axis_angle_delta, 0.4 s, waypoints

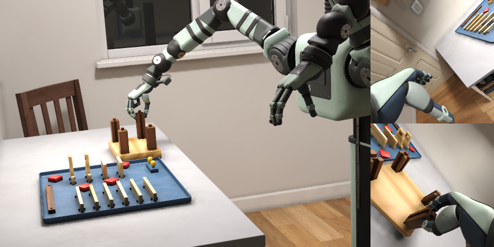R 458 -592 113, 0 0 -100, 99 -15 0, 22, tips 13 20 104, 20 55 105, 5 55 105, -8 36 47. L 437 351 266, 0 0 -100, -100 0 0, 81, tips 13 10 103, 18 -89 104, 3 -89 105, -11 -90 102. Base. Camera 1152 1436 554, -38 -90 -22, -91 41 -7

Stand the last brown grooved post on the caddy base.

right position: 0.0 0.0 -0.4; gripper: 0.7; thumb: 0.2 2.6 -0.9; index: -0.2 -1.4 -0.5; middle: 0.0 -1.3 -0.5; ring: 0.0 0.0 0.0
left position: 0.0 0.0 0.0; rotation: -0.98 -0.17 0.02 0.1
base: 0.0 0.0 0.0
